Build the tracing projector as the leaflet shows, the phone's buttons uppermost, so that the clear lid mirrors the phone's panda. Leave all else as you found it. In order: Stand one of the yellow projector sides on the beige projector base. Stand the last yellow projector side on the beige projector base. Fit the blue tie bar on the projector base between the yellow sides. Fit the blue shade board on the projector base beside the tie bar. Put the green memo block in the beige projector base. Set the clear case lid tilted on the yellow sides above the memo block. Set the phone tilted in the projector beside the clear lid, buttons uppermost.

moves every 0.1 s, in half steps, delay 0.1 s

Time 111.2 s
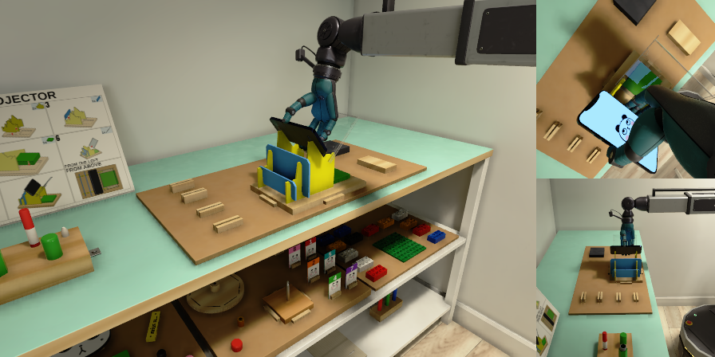C523 R513557450432557454547582532073t515504622i521592622m504592623r487592620l473586605e551504441

R498500500
R498500500502500500500t500516499i500494501m500493500
R495502497506500491500t500505500i500498500m500498500r500499500
R491504495513500481500t500499500i500501500m500501500r500500501
R489506494516500475500r500501500l500501500
R486510492516500475500t500499500m500501500
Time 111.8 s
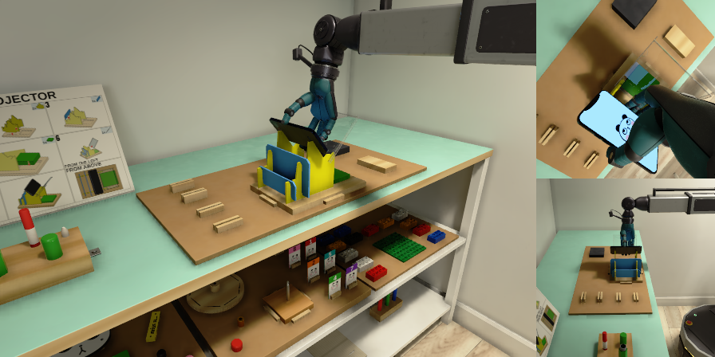C523 R513557450436563457552577536075t516503622i521594622m504593623r487592620l473586605e548503439

R489510494516502475500t500499500i500501500m500501500r500501500l500502499
R491510495518502475500t500497500i500502499m500503500r500503500l500503499
R491510497516500477500t500493500i500506498m500506500r500506500l500506498
R493510497515500479500t500491500i500509497m500509500r500511500l499510496
R496510499513500479500t500490500i500511496m500509500r500512499l499510495
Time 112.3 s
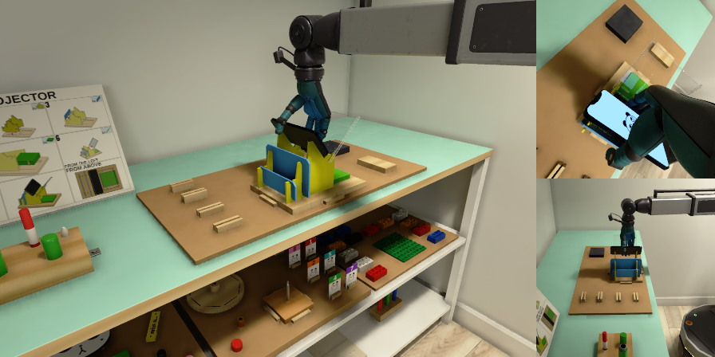C523 R511560449452582468567558546082t515499622i521598621m504596623r487597620l473591604e536502431

R496508499511500482500t500494500i501508497m500506500r501509498
R496506499508500486500i500502499m500503500r500502499l500504498
R498504500506500491500i500497501r500498501l500502499
Ri500496502
Rm500498500
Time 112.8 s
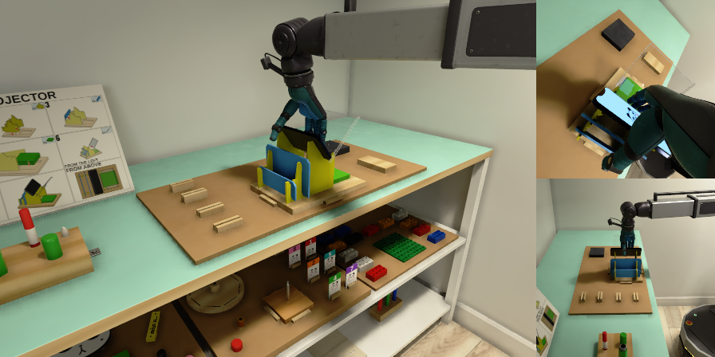C523 R511563449464590476574544551093t515490622i521607618m504607623r487607619l472601599e529504427

Ri500498501
Ri500498501r500499500
Rm500498501
R500498500i500498501
R503492504
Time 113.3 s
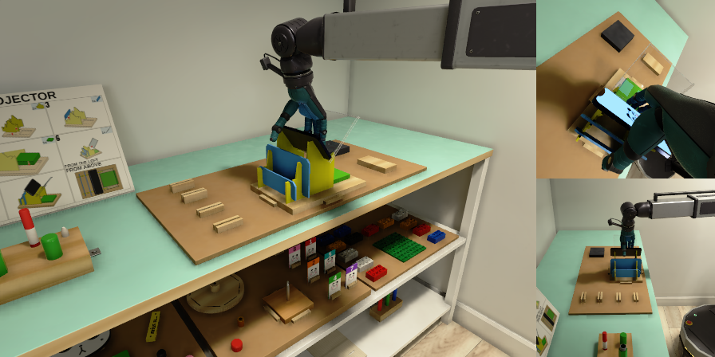C523 R511563449464590477575543551093t515490622i521605619m504606623r487606619l472601599e528504426

R510482508i500498501
R519470513m500498500
R525460518i500501500
R535446524m500500499
R544432529502502500500m500501500
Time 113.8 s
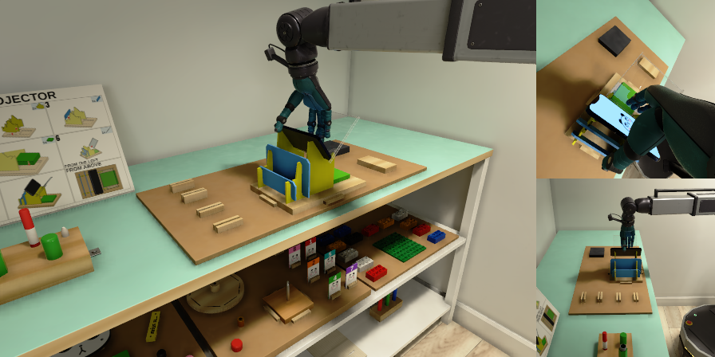C523 R515557451464590476574543551093t515490622i521603619m504604623r487605619l472601599e531499428

R549426522508504499500m500501500
R550426507514506500500
R542436486522510500500
R535448469531512501500
R529460458535512500500
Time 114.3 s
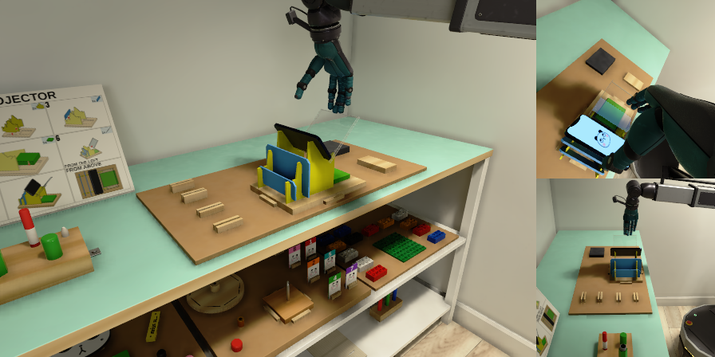C523 R526540455463592484576539551093t515490622i521604619m504605623r487605619l472601599e542484426

R529464456535514500500
R527466457533514500500
R525466457533514500500
R525466457533514500500
R523470459533514500500
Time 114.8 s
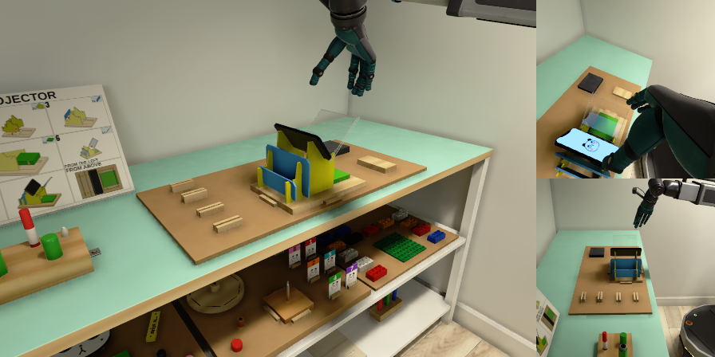C523 R534528445463591520583522551093t515490622i521604619m504605623r487605619l472601599e550481401

R520476466526512499500
R514482475520508498500
R506490489510504500500
R502498498
hold
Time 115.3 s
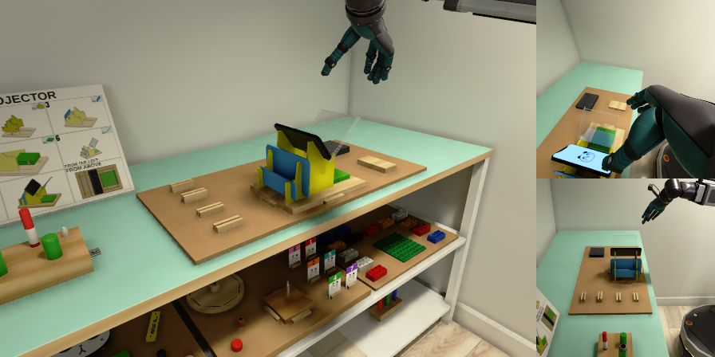C523 R539522437465584542587512548093t515490622i521604619m504605623r487605619l472601599e553482386

hold
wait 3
R499502504
hold
hold
hold
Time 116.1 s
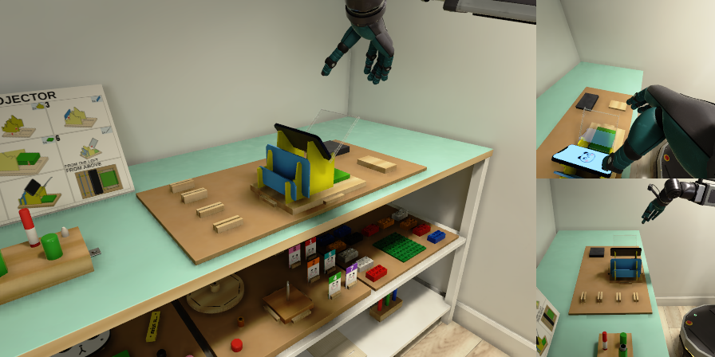C523 R539522438465584542587512548093t515490622i521604619m504605623r487605619l472601599e553482386

hold
hold
hold
hold
hold
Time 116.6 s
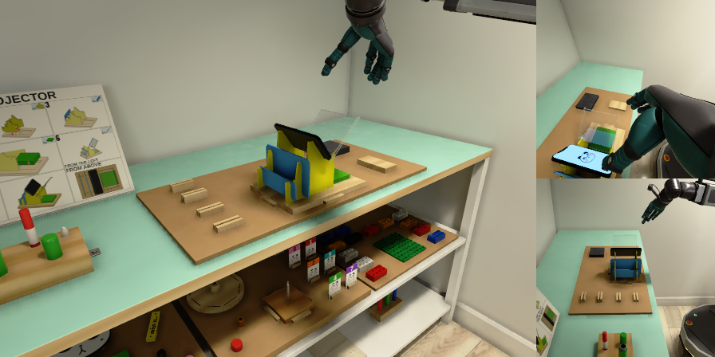C523 R539522438465584542587512547093t515490622i521604619m504605623r487605619l472601599e553482386

hold
hold
hold
hold
hold
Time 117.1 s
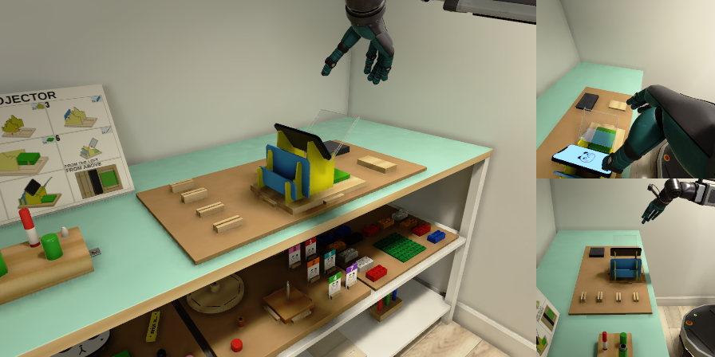C523 R539522438465584542587512547093t515490622i521604619m504605623r487605619l472601599e553482386

done
